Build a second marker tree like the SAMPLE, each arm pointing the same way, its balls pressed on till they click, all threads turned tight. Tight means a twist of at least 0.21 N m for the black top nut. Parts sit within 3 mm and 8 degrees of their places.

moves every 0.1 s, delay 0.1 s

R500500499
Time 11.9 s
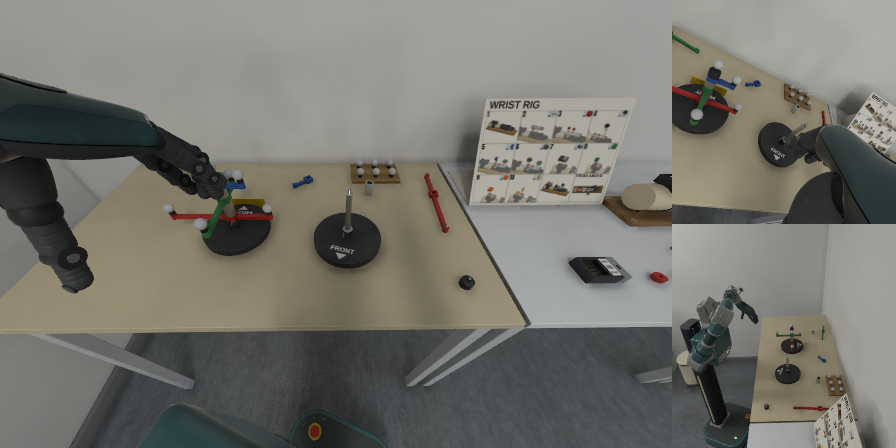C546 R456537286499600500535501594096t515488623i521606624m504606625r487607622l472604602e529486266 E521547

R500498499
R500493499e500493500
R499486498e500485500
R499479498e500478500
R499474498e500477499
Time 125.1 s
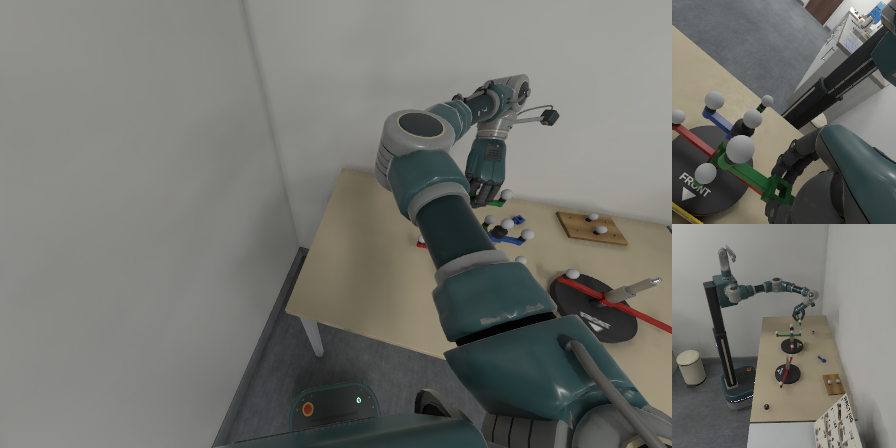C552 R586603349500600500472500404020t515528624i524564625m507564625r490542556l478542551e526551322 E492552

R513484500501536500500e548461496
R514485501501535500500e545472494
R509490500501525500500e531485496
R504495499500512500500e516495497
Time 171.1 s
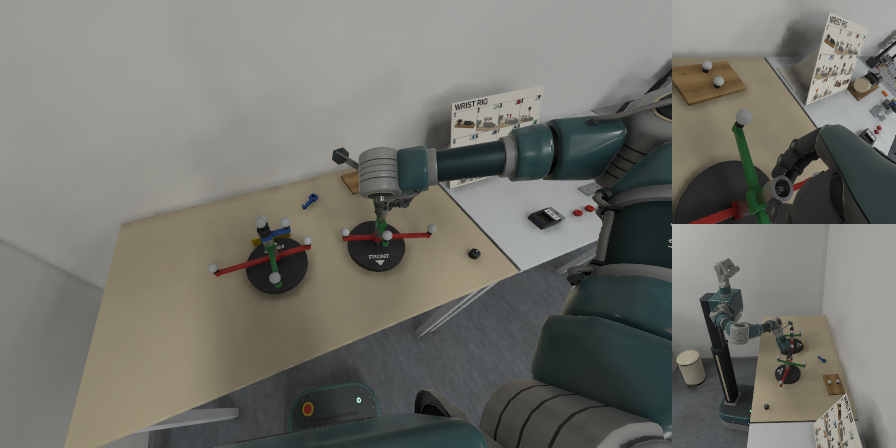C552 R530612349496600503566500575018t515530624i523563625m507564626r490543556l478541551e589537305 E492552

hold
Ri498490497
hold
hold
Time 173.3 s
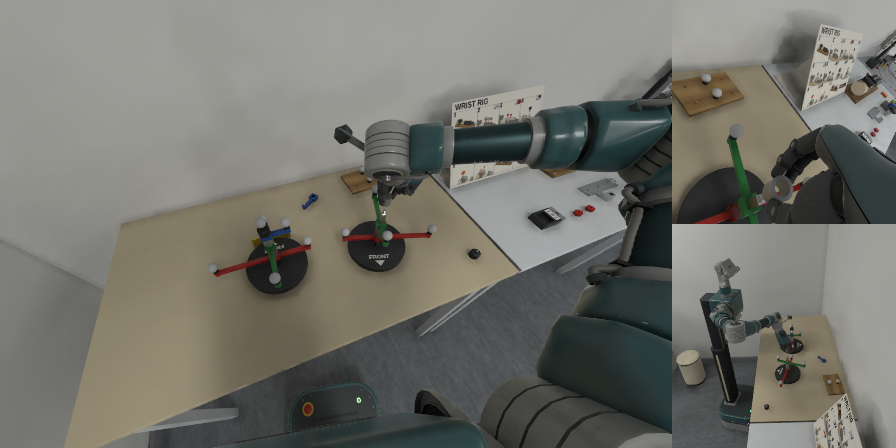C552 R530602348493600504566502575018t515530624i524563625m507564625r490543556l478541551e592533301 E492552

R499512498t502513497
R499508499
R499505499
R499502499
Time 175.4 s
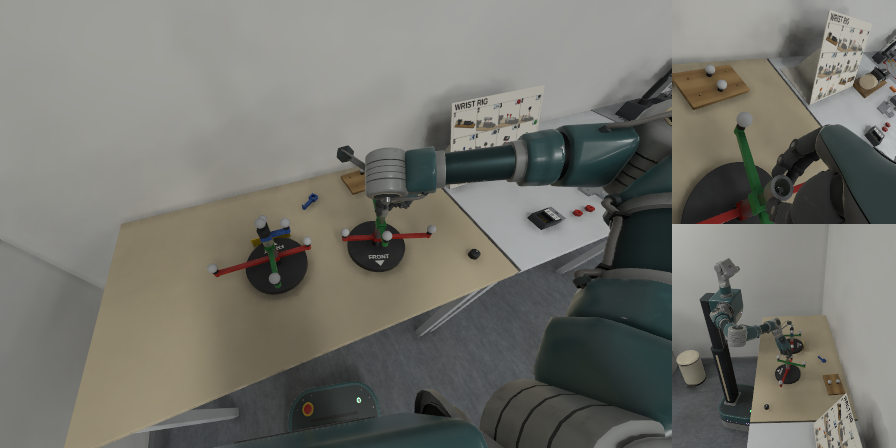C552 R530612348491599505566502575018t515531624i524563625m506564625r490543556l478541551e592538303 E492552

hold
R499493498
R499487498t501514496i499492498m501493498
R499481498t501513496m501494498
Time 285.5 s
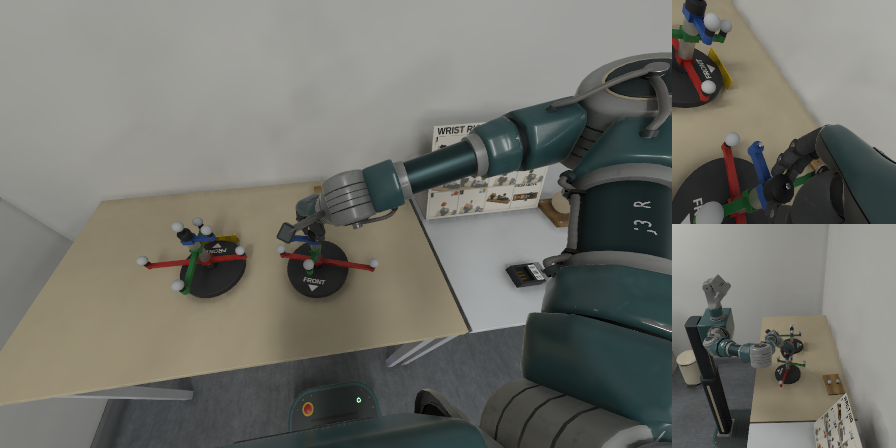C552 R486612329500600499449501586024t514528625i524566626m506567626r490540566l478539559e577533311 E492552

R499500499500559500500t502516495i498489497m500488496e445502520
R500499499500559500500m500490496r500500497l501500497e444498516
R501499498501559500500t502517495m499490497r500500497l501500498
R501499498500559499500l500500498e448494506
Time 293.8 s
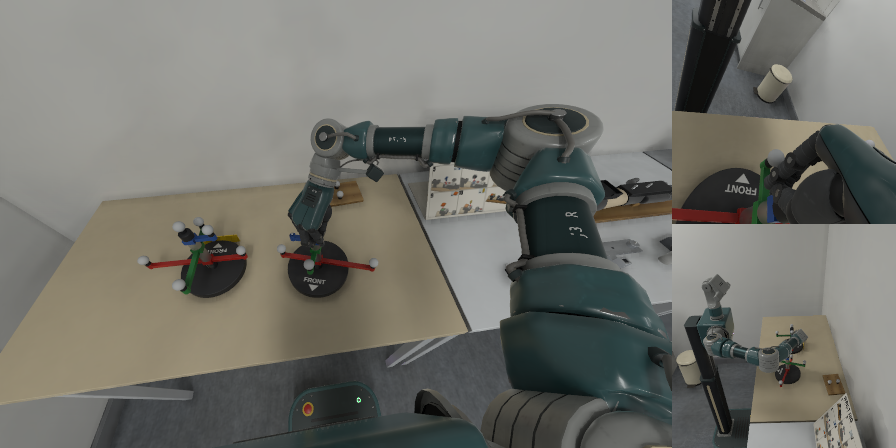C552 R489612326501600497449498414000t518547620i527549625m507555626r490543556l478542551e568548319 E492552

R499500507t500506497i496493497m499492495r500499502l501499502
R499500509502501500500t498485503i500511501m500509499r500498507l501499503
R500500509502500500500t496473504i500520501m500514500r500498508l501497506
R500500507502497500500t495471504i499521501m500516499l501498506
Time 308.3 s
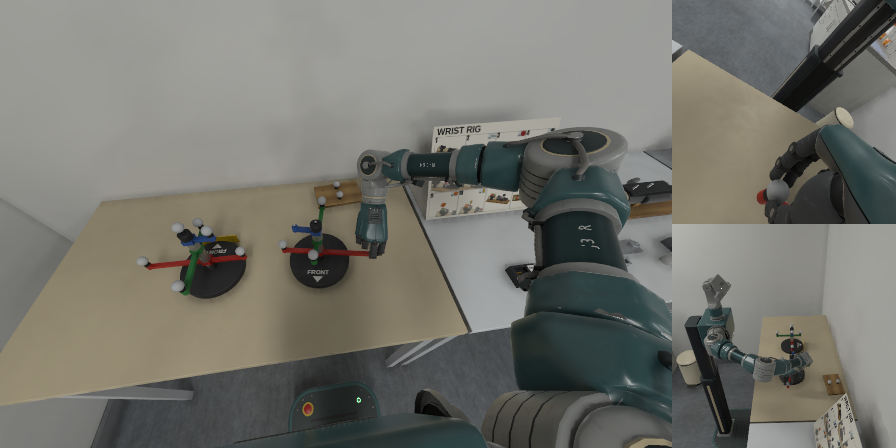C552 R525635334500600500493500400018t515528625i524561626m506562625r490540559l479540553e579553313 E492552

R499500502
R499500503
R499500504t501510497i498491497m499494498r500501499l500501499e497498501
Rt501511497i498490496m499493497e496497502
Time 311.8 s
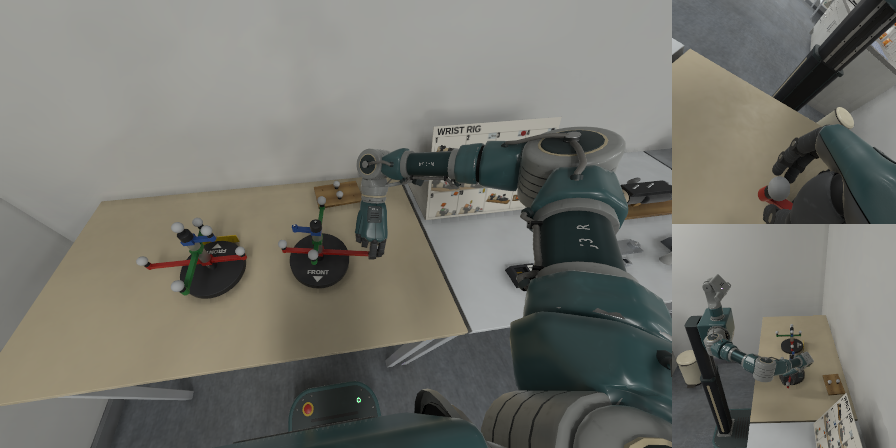C552 R525635335500600500494500400034t515522624i524571626m506571625r490541558l478541553e578553314 E492552

Rm500501500r500500503l501499504
Ri500498500r500500502l500499504
Ri500498500r500500502
R499499499l500500502
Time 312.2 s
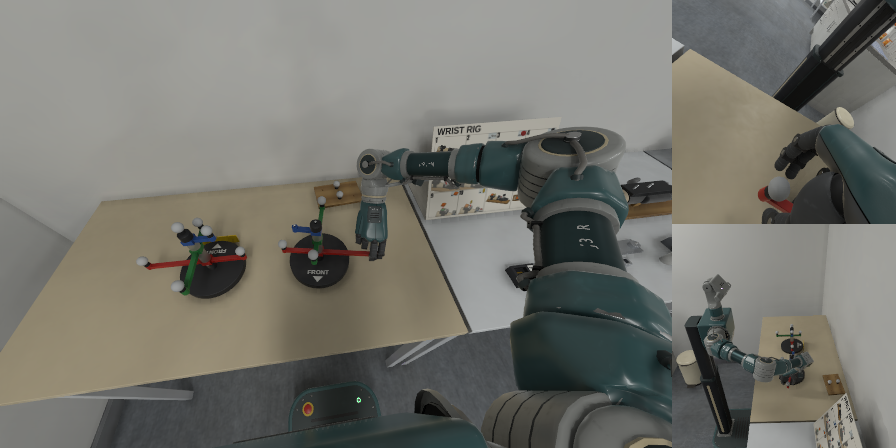C552 R525635335500600500494500400039t515520624i524574625m506574625r490540563l478539558e578553314 E492552

Rr500500502
R499492498r500500502l501500501
R499482498
R496471499500495500500
R491466501500487500500
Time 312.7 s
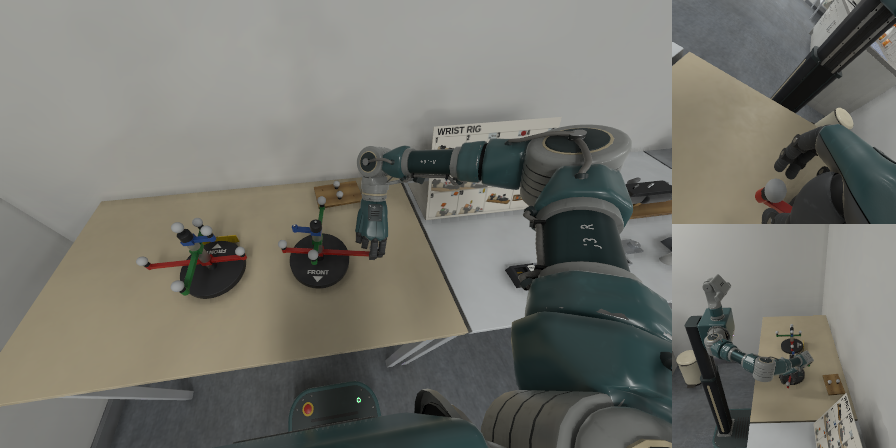C552 R525632334500600500494500400038t515520624i524573625m506574625r490540566l479539559e579551313 E492552

R484467502500477500500
R480472503500470500500
R478477503500467499500
R478480502500466499500
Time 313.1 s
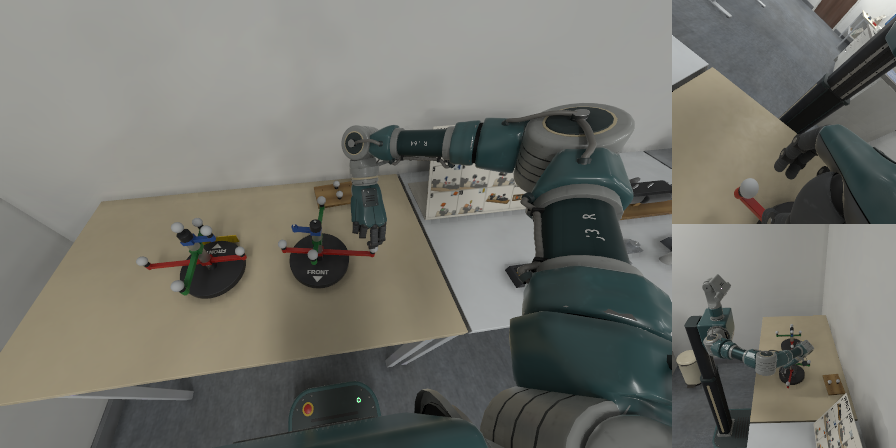C552 R520619336499600500521501402038t515520624i524573625m506574625r490540566l479539559e572546316 E492552

R478482501500466500500e467484509
R478483501500466500500e466476506
R478483501500466499500e463468503
R477483500500466499500e466469500
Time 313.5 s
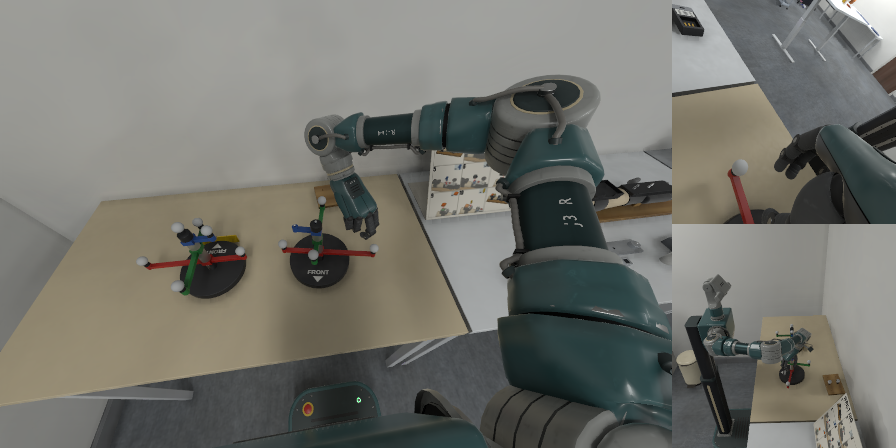C552 R512612337499600500564501423038t515520624i524573625m506574625r490540566l479539559e560539319 E492552

R477483500500466500500
R477483500500466500500e475479497
R478484499501466500500e476476495
R477484498501465500500e479478494
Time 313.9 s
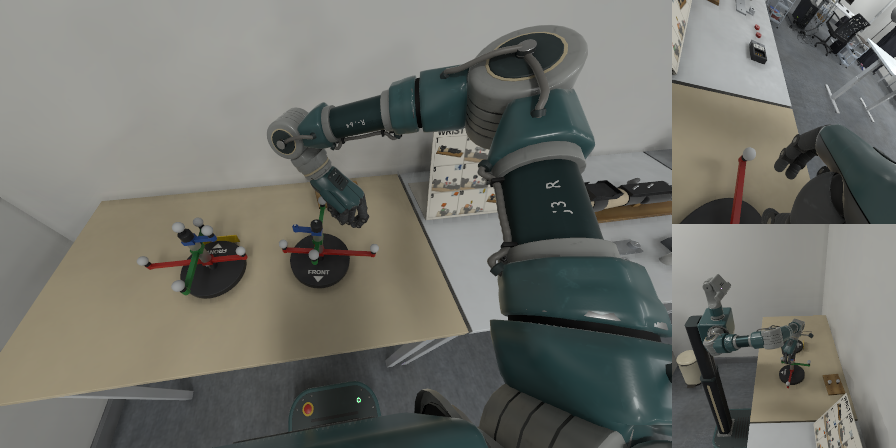C552 R503605338499600499592501461038t515520624i524573625m506574625r490540566l479539559e548528319 E492552

R477486497500465500500e484485495
R476488498500466500500
R478493498500469500500
R480497497501471500500
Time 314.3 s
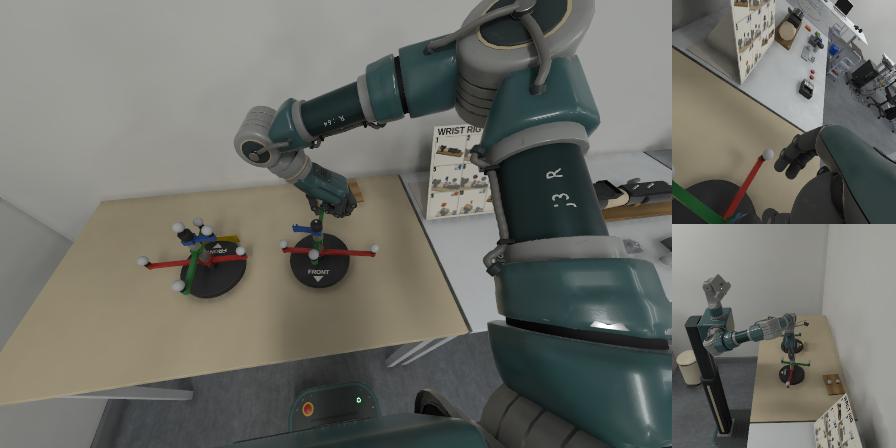C552 R495600338499600499600501508038t515520624i524573625m506574625r490540566l479539559e541521317 E492552

R484504497501478500500
R488510497500485500500
R493512498500492500500
hold
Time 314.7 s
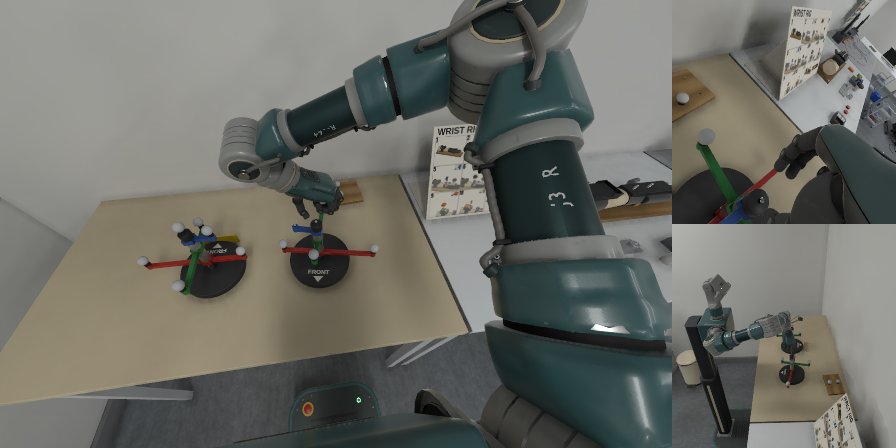C552 R488601337499600499592501540038t515520624i524573625m506574625r490540566l479539559e538520317 E492552

hold
R500499498
hold
hold
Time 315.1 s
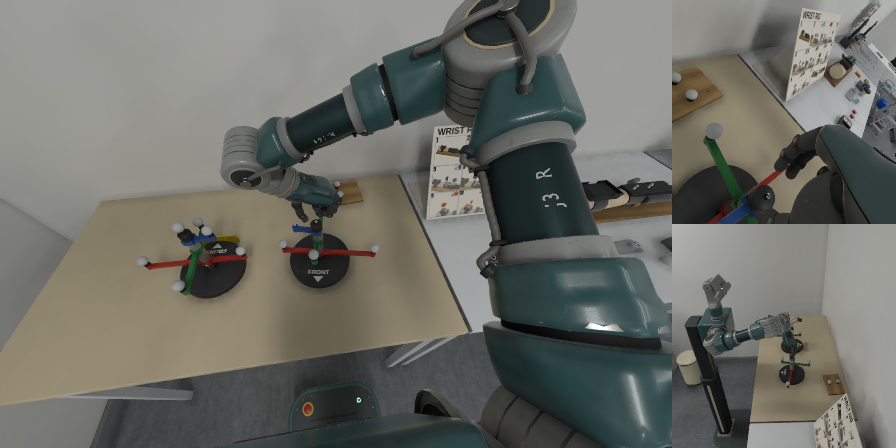C552 R488603337499600499591501542038t515520624i524573625m506574625r490540566l479539559e538521317 E492552

R499501499
R499507498500500499500
R498514497
R498518497501500499500
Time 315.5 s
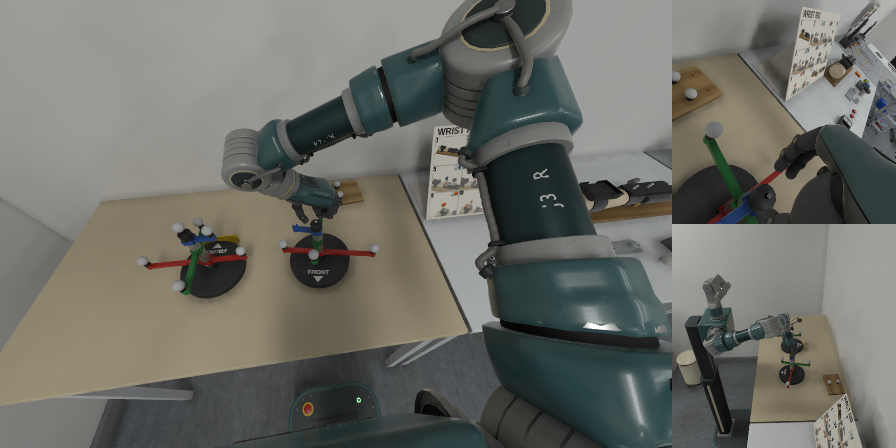C552 R488604337500600499591501542038t515520624i524573625m506574625r490540566l479539559e538521317 E492552

R498519498
R499515498
R499510498
R499505499
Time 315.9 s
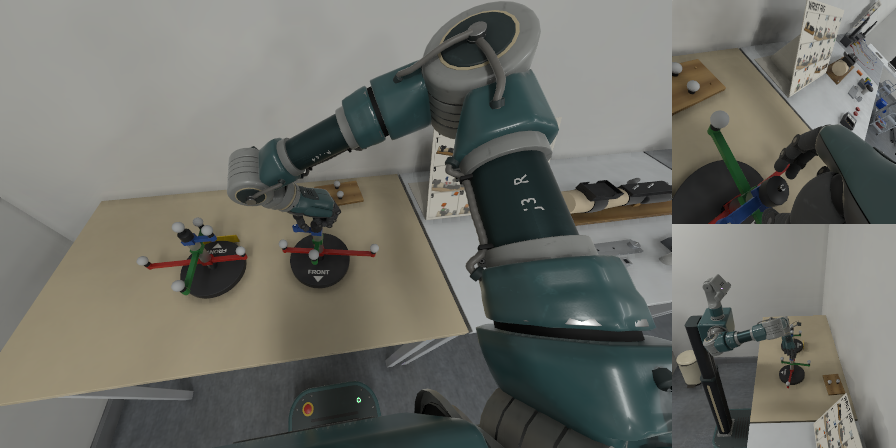C552 R487611336500600500591500542038t515520624i524573625m506574625r490540566l479539559e536525319 E492552

hold
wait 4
R500500500
hold
hold
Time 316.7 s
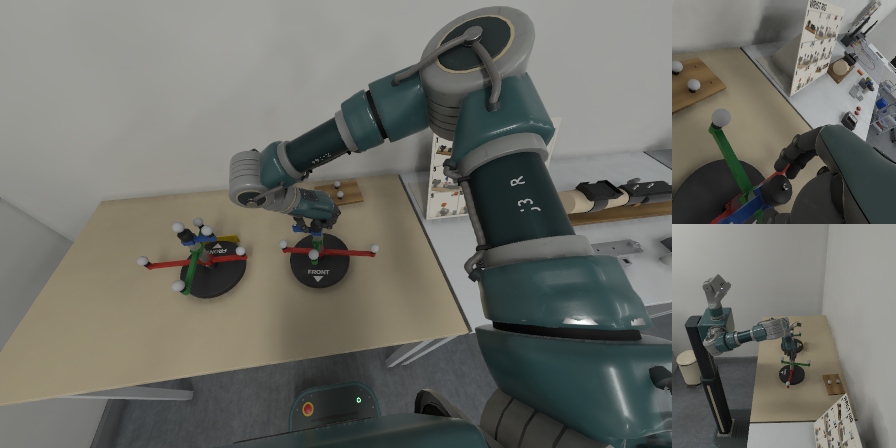C552 R487612336500600500591500542038t515520624i524573625m506574625r490540566l479539559e535526319 E492552

R499499498
hold
hold
hold
R499500498
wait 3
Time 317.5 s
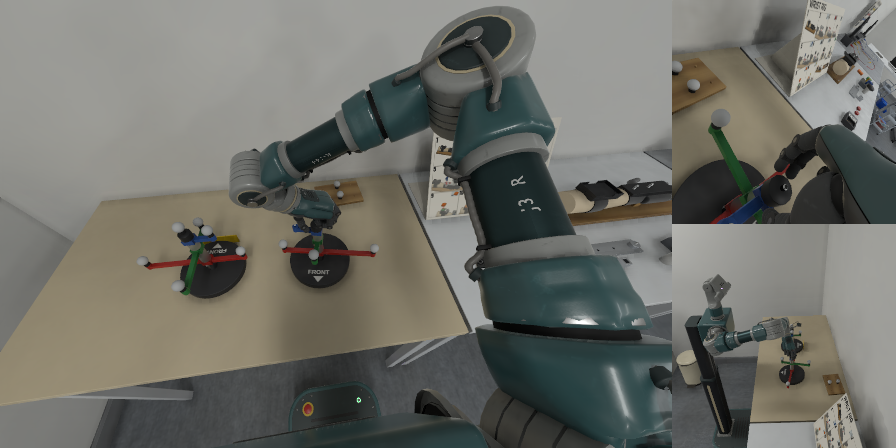C552 R487612336500600500591500542038t515520624i524573625m506574625r490540566l479539559e535526319 E492552

Rt500505500i500496500m500496500
R499499499500499500500
Ri500496500m500496500
R499499499500498500500t500504500i500496500m500496500
Rt500504500i500496500m500496500
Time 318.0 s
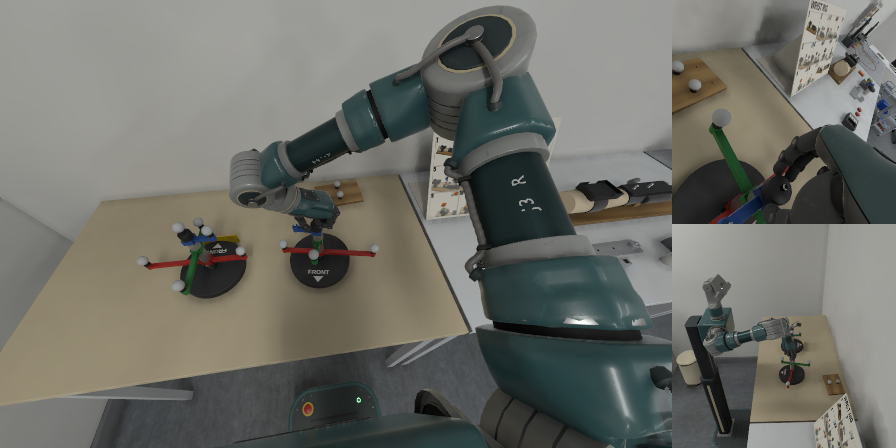C552 R487612336500600500590500543029t515525624i524569625m506569625r490540566l479539559e535526319 E492552

R499500498500498500500t500499500i500496500m500496500
R499500498500496500500i500501500m500496500
R499500498500492499500m500495500
R499500498500487499500t500501500i500499500m501500500
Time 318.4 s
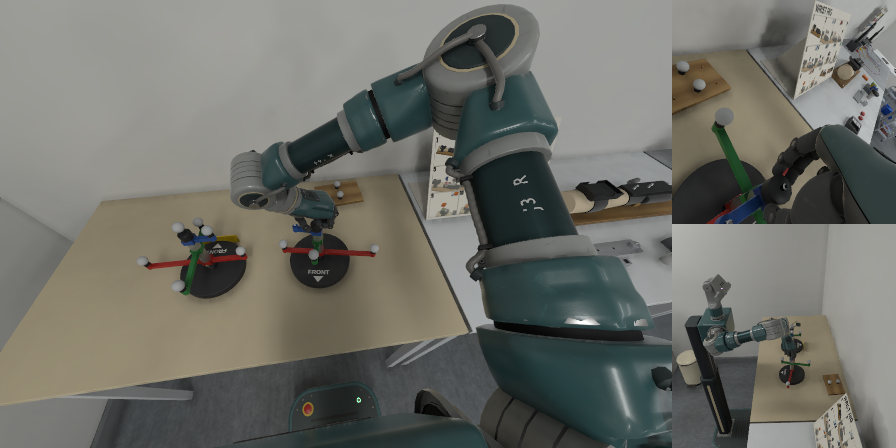C552 R487612336500600500588500547027t515524624i524567625m506565625r490540566l479539559e536526319 E492552

R499499499500484500500t501513497i499493499m500495498r500500499l500500499
R500499499500482500500t502526492i498487496m500490495r500500497l500500498
R500499499500481500500t503528490i498485495m499487494l501500497e513500500
R499499499500481500500t501522493i499488496m500491496r500500497e517506502
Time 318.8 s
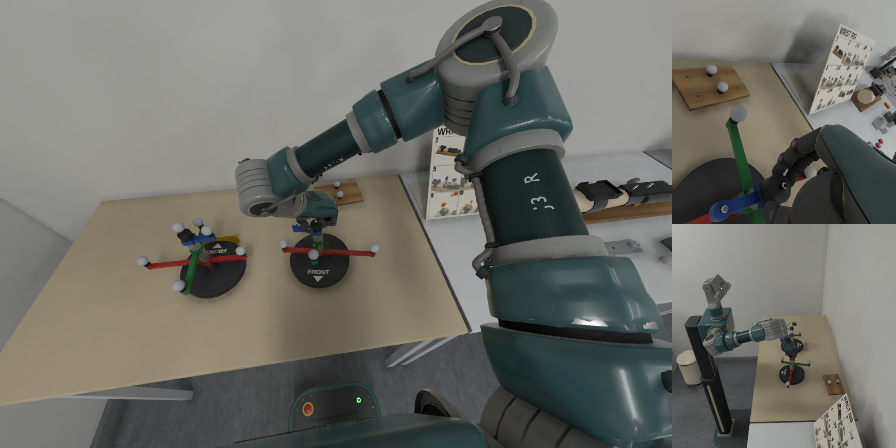C552 R488612336500600500575500566021t516528624i523566625m506563624r490540564l479539558e538524318 E492552

R499499500500481500500t500525491i498487496m500491496r500500497l501501497
R499499500501481500500t498528489i498485495m500489495
R499499500501481500500t497531488i498484495m500488495r500500497l500500498
R499499501500481500500r500500497l500500498
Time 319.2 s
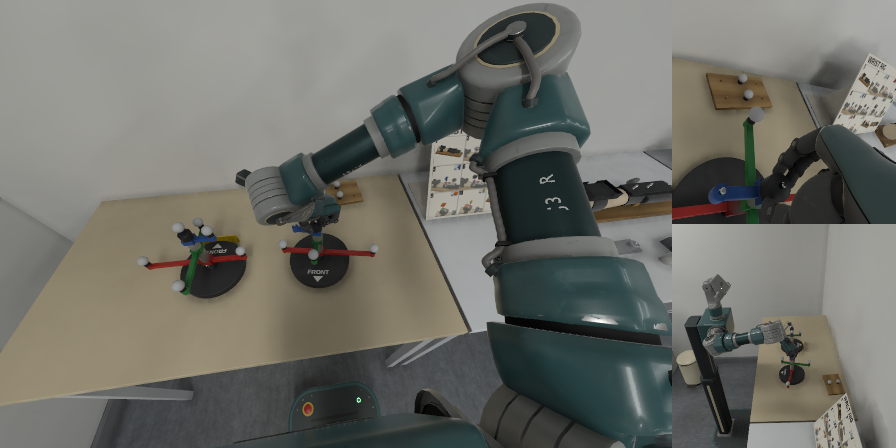C552 R488612336500600500556500583020t520528624i523566625m506562624r491540561l479540555e544526319 E492552

R498499501500481500500t496530488l500500498
R497498501500481500500m500490495r499501498l500501498
R497498501501482500500
R496498501501488501500t495530487i498484494m500492496l500501499
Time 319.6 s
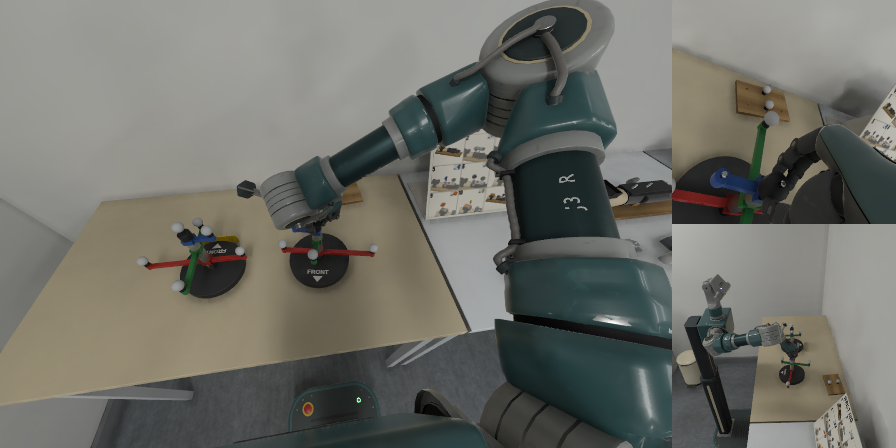C552 R488613336501600500534500594018t520529624i523565625m506559623r490540558l479540552e549524318 E492552

Rr500501499l500501499
R496497501500498501500
Rt492530488m501493497r500501499l500501499
hold
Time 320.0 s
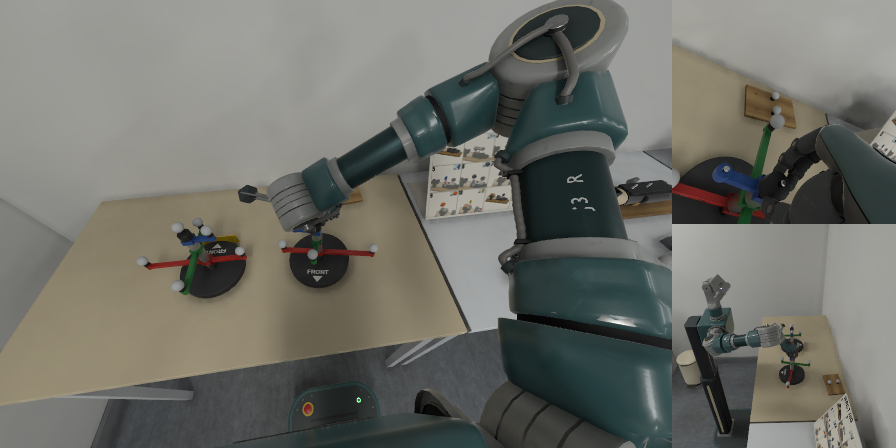C552 R488613336501600500527500596018t521529624i523566625m505559623r490541557l478541551e552524318 E492552

R496497501500497500500
R496498501500492500500t491530488m500493497r500502500
R496498501500487501500
R496497501500483501500
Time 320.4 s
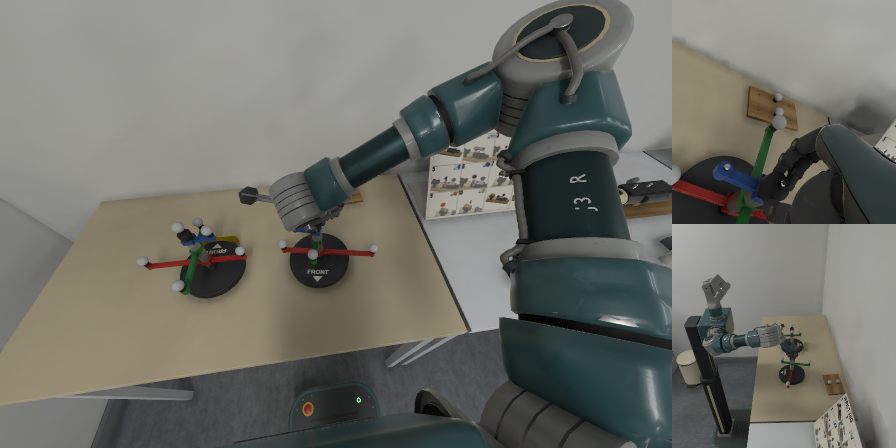C552 R488613337501600500521500598018t518529624i523566625m506558623r490543556l478542551e552524317 E492552

R496497501500482501500t492530487i499483495m500495497
R495498501501481501500
R494497501501481501500t498529488i499479494m500494498
R493498498500480500500t513519493i498483495m500492497
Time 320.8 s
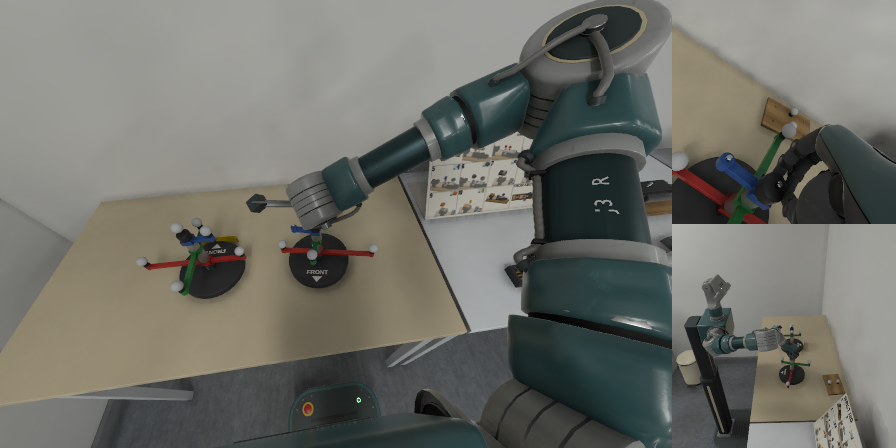C552 R488613337501600501498499600000t504546617i523562624m505556622r490544556l478542551e558524315 E492552

R493497495499481500500t513514495i498485495m500489496
R493498493499482501500t512514495i498485495m500487495
R493498493500486501500t511515494i499484494m499486494
R493499493t511516493i499483494m498485493
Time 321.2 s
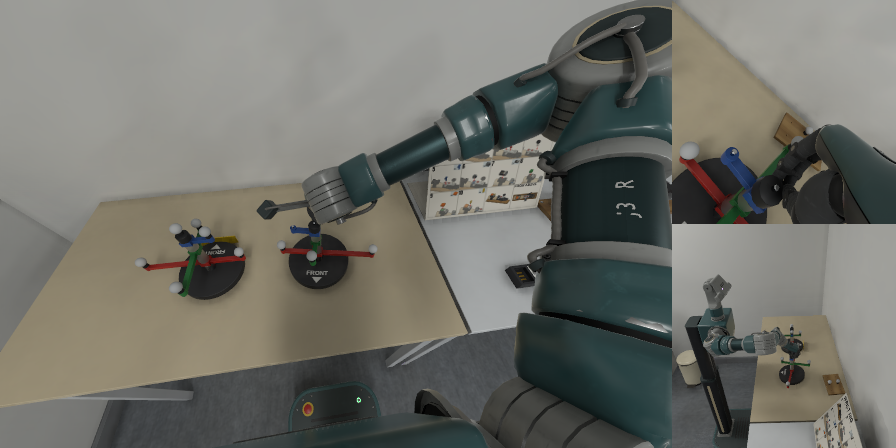C552 R488612338501600501475499597000t507549618i522558625m507557624r490544556l478542551e564524312 E492552

Rt510516492i498482493
Rt510516492m500484492
hold
Rt509514493
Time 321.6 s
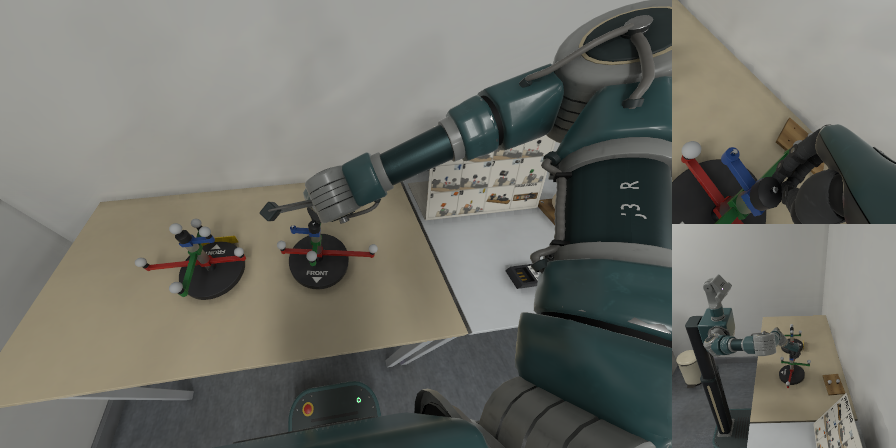C552 R488612338501600502472499596000t509552617i521556625m505557625r490544556l478542551e566524312 E492552

R497500493t507503499i501492496m500491495r500499501l500499501
R500500495498499501500t505482506i502507500m500506499r500499504l501498505
R501500496t503468507i502517501m500515500r500498505l500499505
R500499496499500501500t503464507i501519501m500516500r500498508l501498507
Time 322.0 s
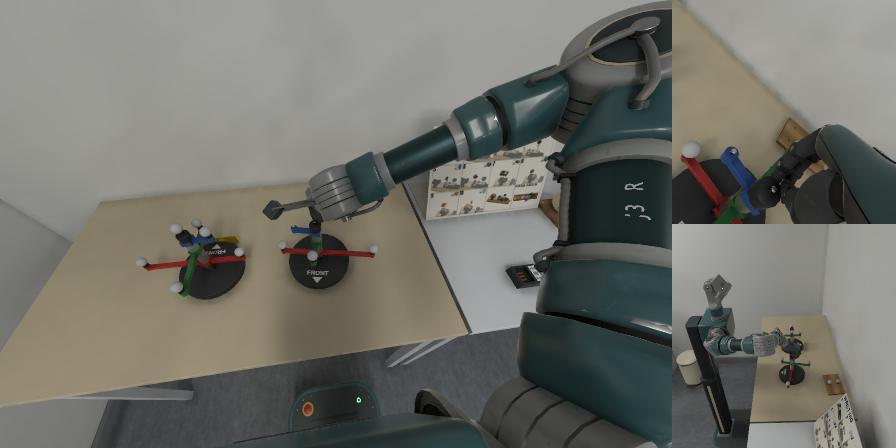C552 R489612338500600501472499596000t510551618i523560625m506561625r490542559l479540554e568524311 E492552

R501502495499501500500t505461506
R501502497499502500500t510474501i500504500r500499503
R501501498499503500500t503495500r500500501l500500501
R501501497t500506500r500500501
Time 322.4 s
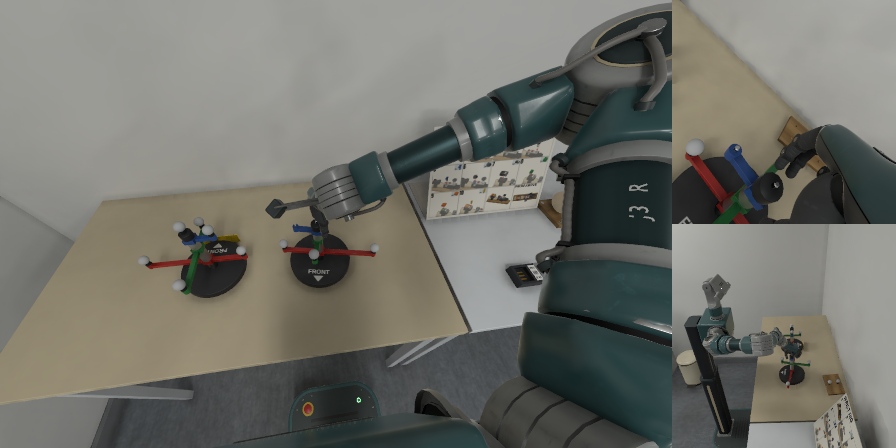C552 R490612339500600500473500596051t516509624i524576626m506575625r490540565l479539559e570524312 E492552

R501500495500502500500t498509500
R500500494500502500500
R499499495500502500500
R498500495499502500500
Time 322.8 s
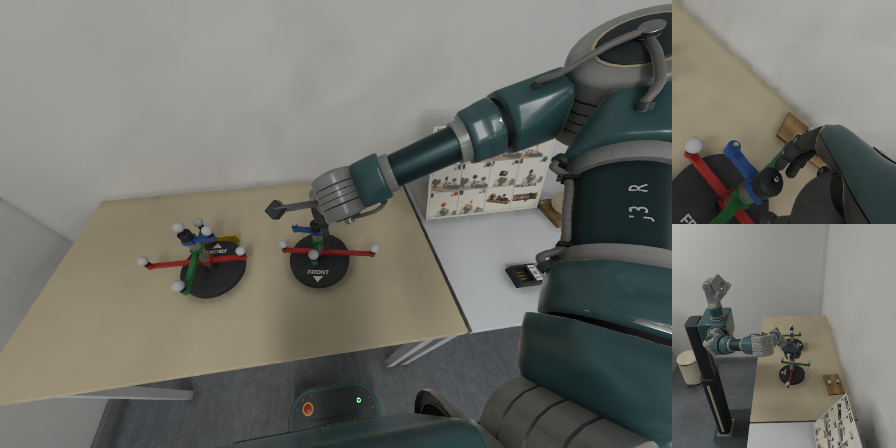C552 R490612337499600500476500597043t515517624i524575626m506575625r490540566l479539560e569524312 E492552

R496500496499502500500e495497501
R493500496500502500500
R491499496
R489500495500501500500
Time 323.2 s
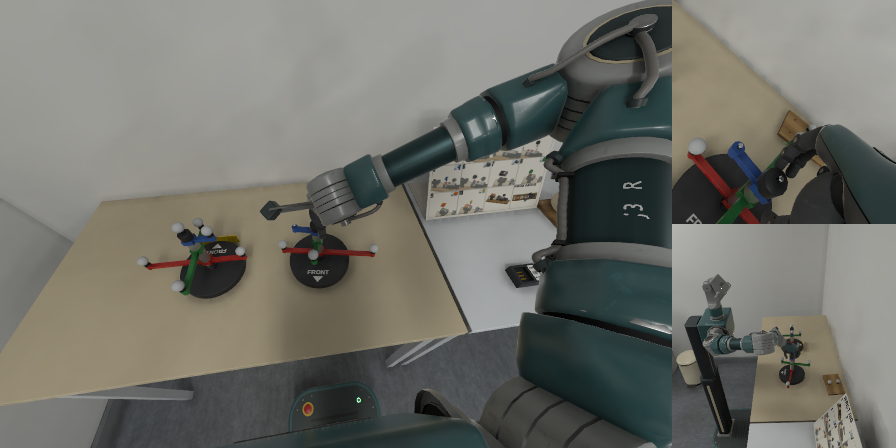C552 R489612336499600499478501598042t515518624i524575626m506575625r490540566l479539560e567524313 E492552

R491500496
R492500497500501500500
hold
hold
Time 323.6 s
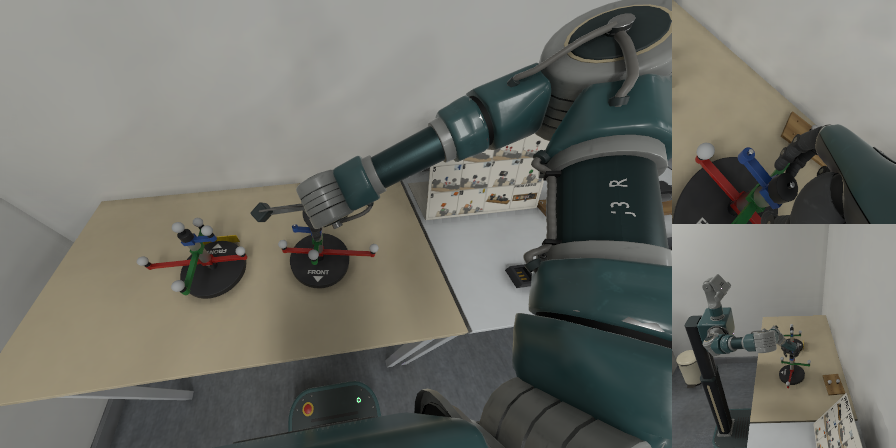C552 R486612335499600499479501598042t515518624i524575626m506575625r490540566l479539560e564524314 E492552

hold
R501499502
R503499505
R503499505
hold
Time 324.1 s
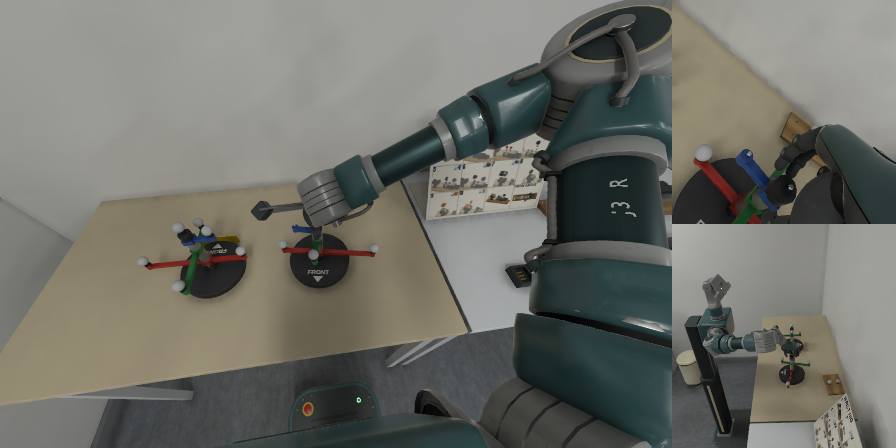C552 R486612336499600499479501598042t515518624i524575626m506575625r490540566l479539560e564524314 E492552

R499499499500500500500
hold
hold
Rt500504500i500494499m500495500
R500500499500499500500
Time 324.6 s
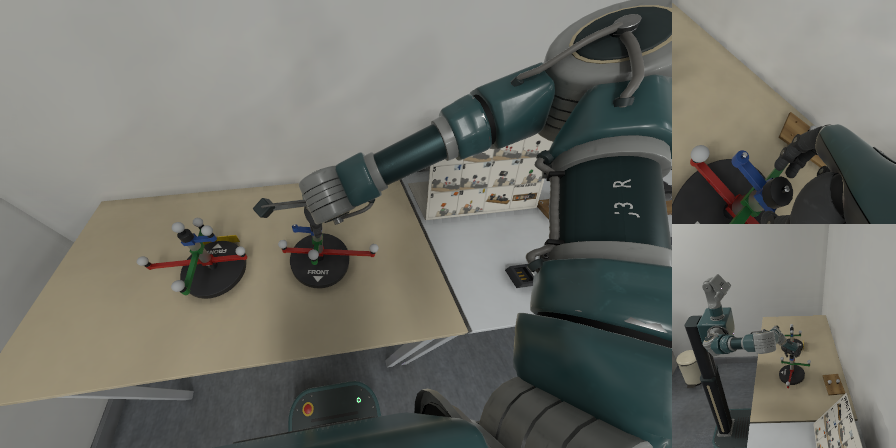C552 R486612337499600499479501598042t515518624i524575626m506575625r490540566l479539560e565524314 E492552

Rt500504500i500495500m500495500
R499500498500498500500t500504500i500496500m500495500
Ri500496500m500495500
R499500498500498500500t500504500i500495500m500495500
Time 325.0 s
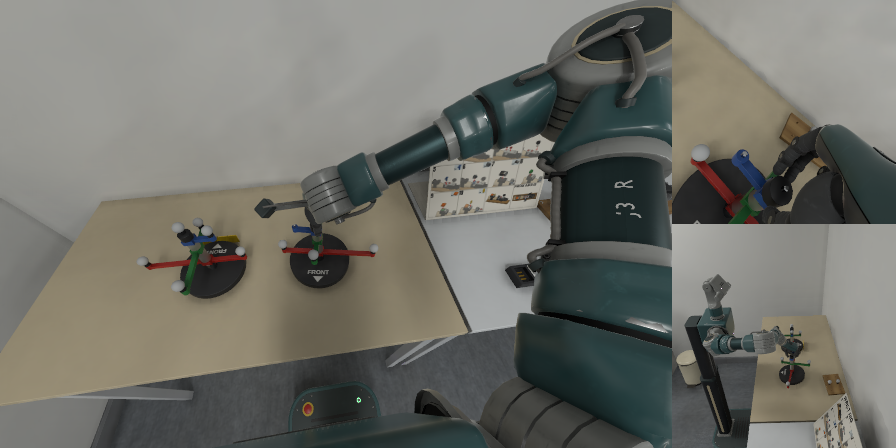C552 R486612337499600499477501597030t515523624i524568625m506568625r490540566l479539560e565524314 E492552

R499500499500496500500t500504500i500496500m500495500
R499500499500493500500t500504500i500496500m500501500
R499499499500489500500t500506499m500497499
R499499498500486500500t501519494i499492497m500491496r500500497l500501498
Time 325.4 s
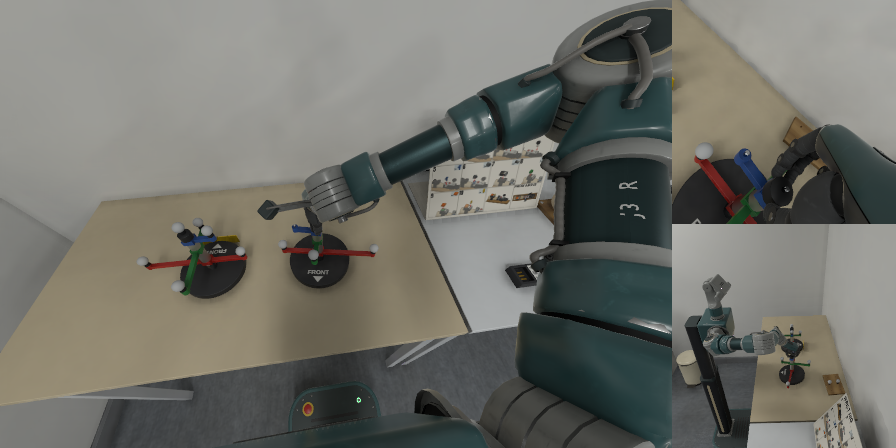C552 R486612337499600498471501596025t515525625i524564626m506566626r490540566l479539560e567524313 E492552

R499500499500484500500t503531488i498485494m499484493l501500497
R499499499500483500500t503534486i497483493m499483492r500500497l501500497
R499499499500483500500t501534486i497482494m499482493r500500497l501501497e514503495
R499498499500483500500i497483494m500483493l501500497e515507495
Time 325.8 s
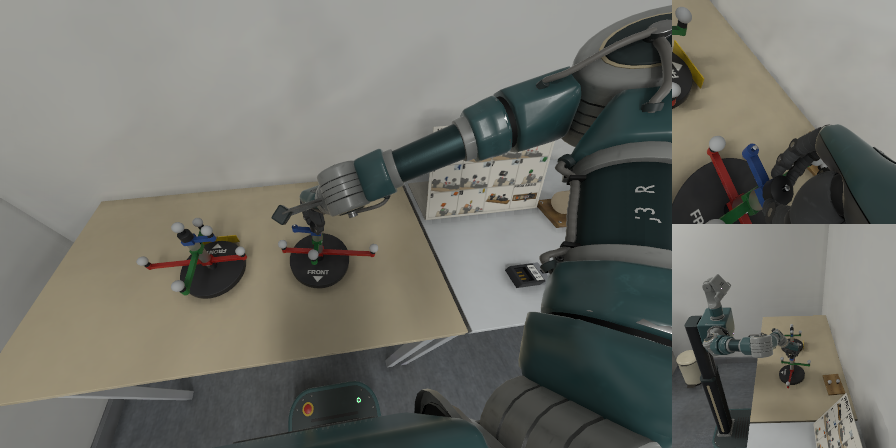C552 R486612337499600498450501587020t519528624i524563625m505563625r490540563l479539557e571524311 E492552

R499498498500483500500r500500497l500500498
R498498498500483500500t497533486r500500497l500500498e514507496
R498498498500483500500e512510497
R498499497500484500500t493533486m500485493r499501497l500501498
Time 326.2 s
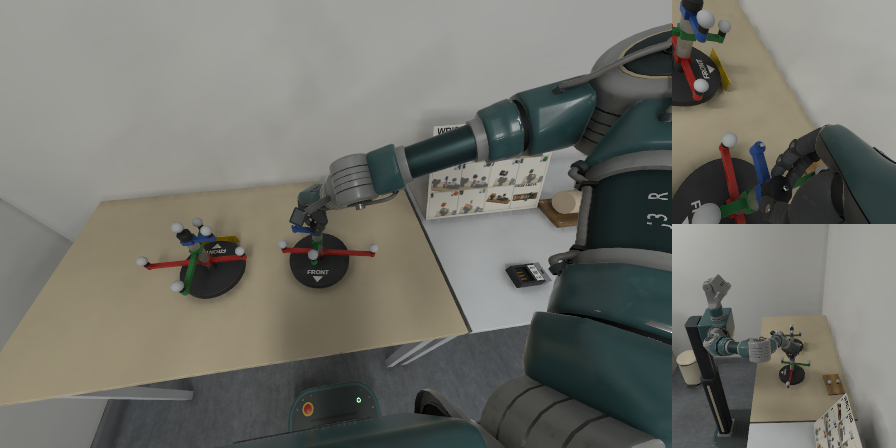C552 R486612337500600498432501573019t523528624i524562625m505562625r491540559l479540554e576526309 E492552

R499498498500489500500
R499498498t491532486
Rt490532486r500501499l500501499
hold
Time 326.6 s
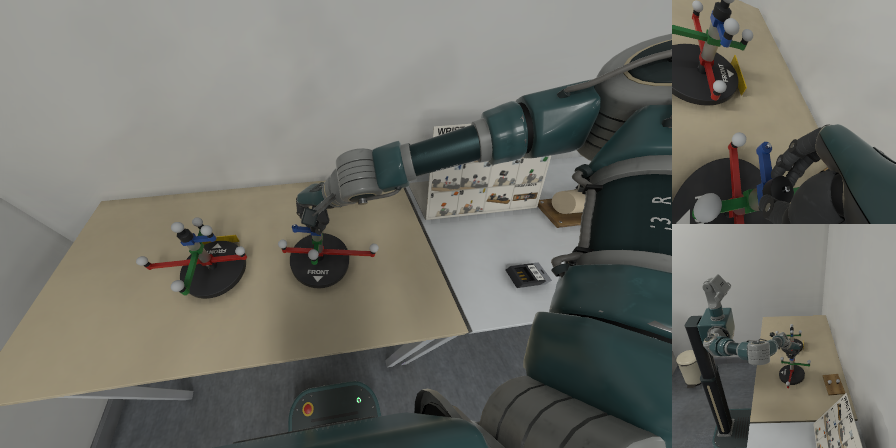C552 R486612336500600498424501565018t523529624i524562625m505562625r490541557l478541552e578528309 E492552

hold
Rt488532486r500501499
hold
R499497498
Rt487532485i497485494
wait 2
R500497499500495500500t486532485e503501499
R500497500500491500500e506502498
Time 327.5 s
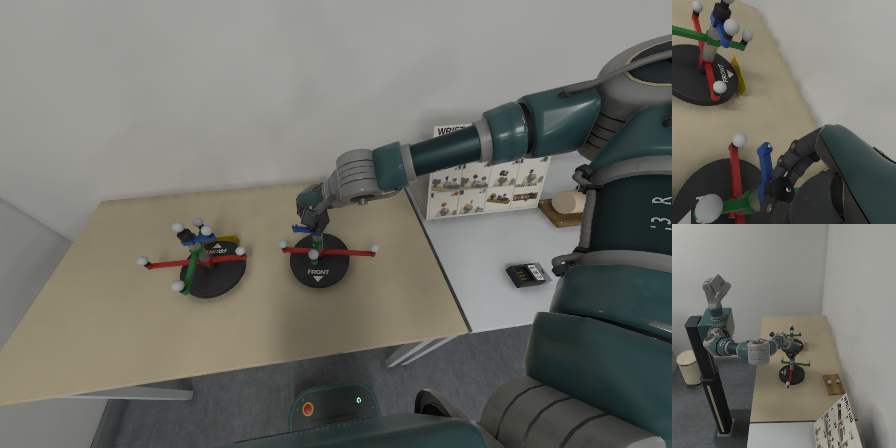C552 R486612336500600498424501565018t521530624i523562625m505563625r490542556l478541551e579528309 E492552

R500497500500488500500e507506498
R500497500500487500500
R500497500500487500500
R499497500500487500500
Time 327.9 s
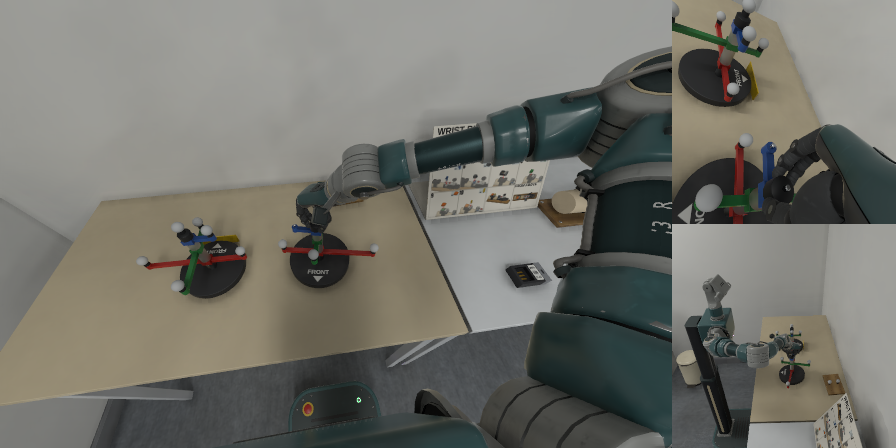C552 R487612336500600498415501553019t519529624i523563625m505563625r490542556l478541551e580530309 E492552

R499497500500491500500
hold
hold
R499497500500498499500
hold
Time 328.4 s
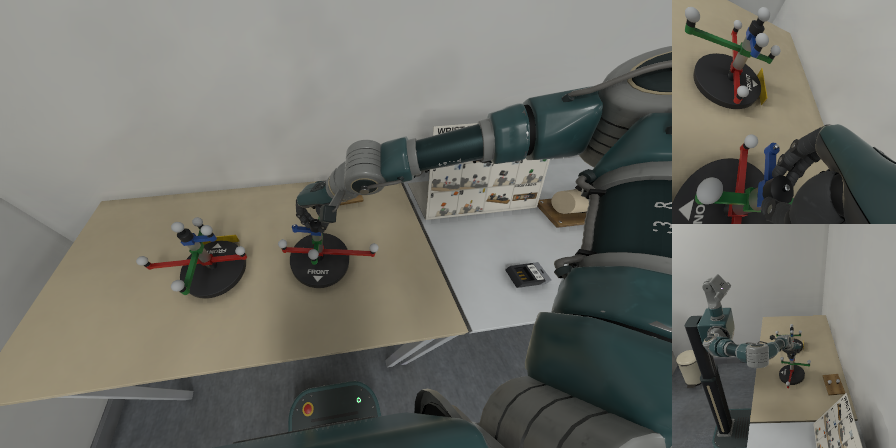C552 R486612337500600498411500546019t520529624i523563625m505562625r490542556l478541551e581530309 E492552

hold
hold
Re504506500
Re508518501
Re511528501
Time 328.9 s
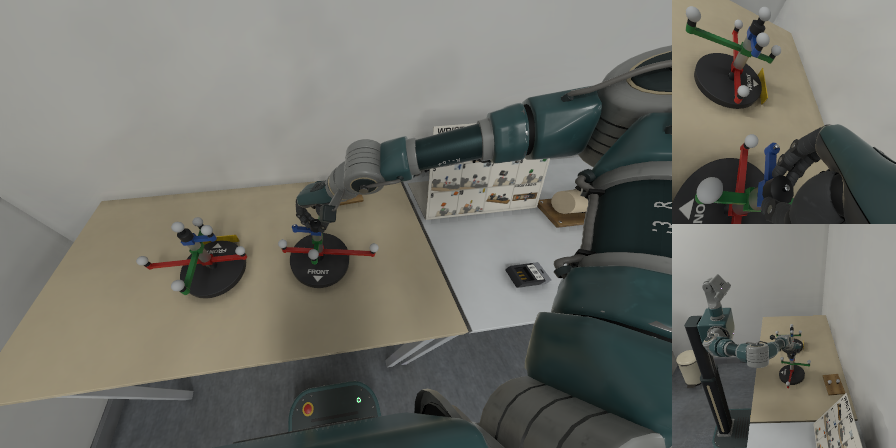C552 R487612337500600498411501545019t520529624i523563625m505562625r490542556l478541551e581531309 E492552

R499497499e512532500
Re511532499
R498497499e509530499
Re507530499
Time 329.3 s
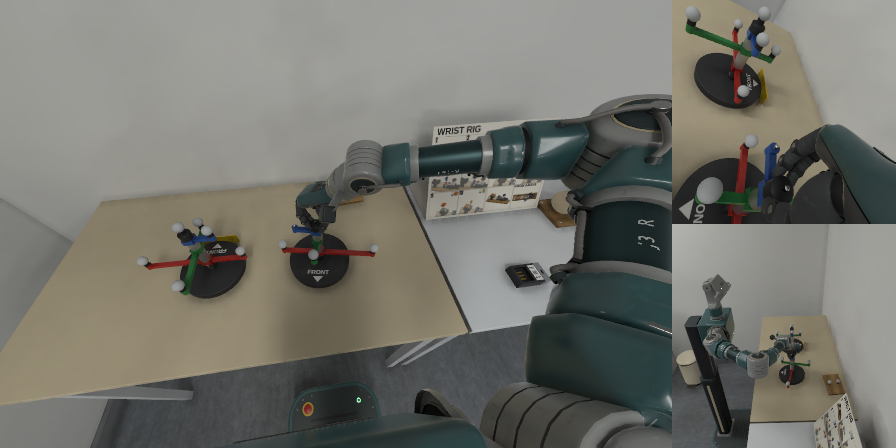C552 R487612337500600499411501545019t520529624i523563625m505562625r490542556l478541551e585542309 E492552

Re505530499
R498497500500495500500
R499497500500493500500
R499497501500491500500
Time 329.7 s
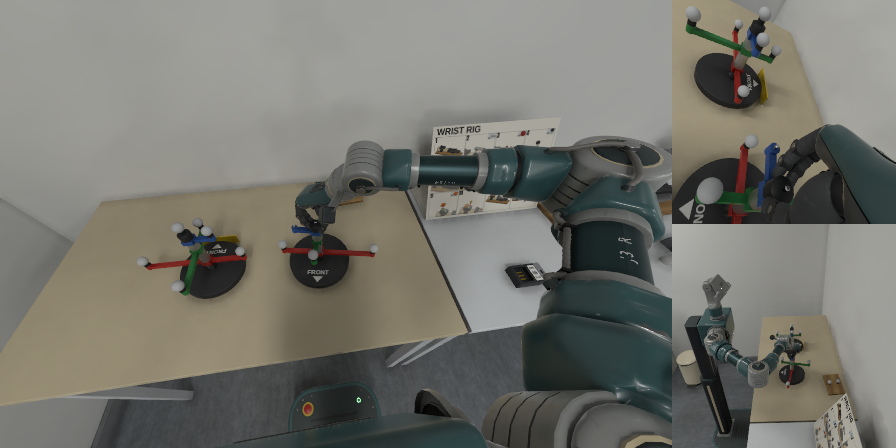C552 R486613337500600499410501544019t520529624i523563625m505562625r490542556l478541551e587553308 E492552

R499497501500491500500
R498496500500492500500
R500496501501495499500
hold
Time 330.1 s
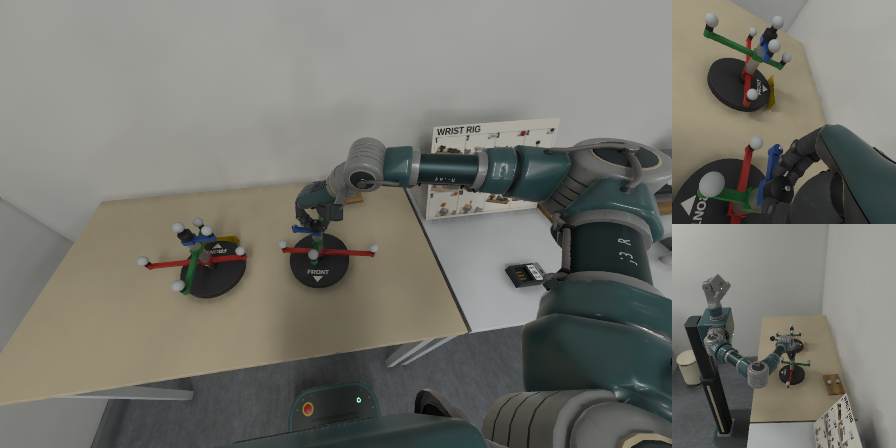C552 R487613337500600499406501535019t520529624i523563625m505562625r490542556l478541551e587554309 E492552

Re495458500
Re495459501
hold
hold
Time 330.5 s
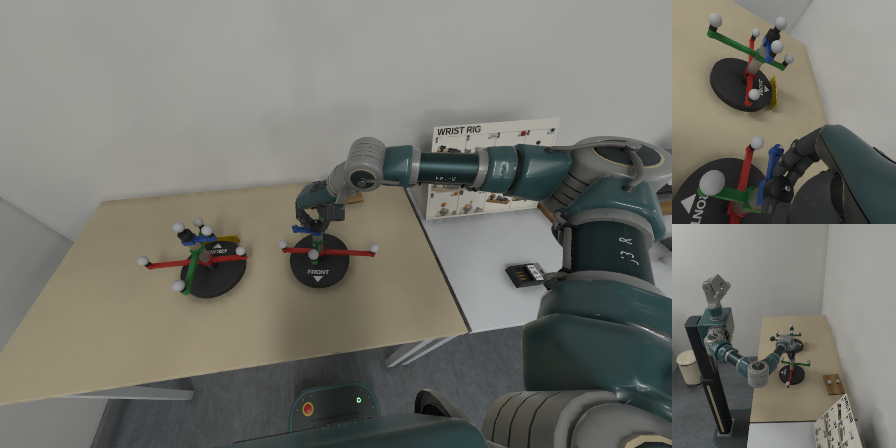C552 R487612337500600499406501534019t520529624i523563625m505563625r490542556l478541551e586549309 E492552

Rt500533485i498483494
hold
R500500499500500500500
hold
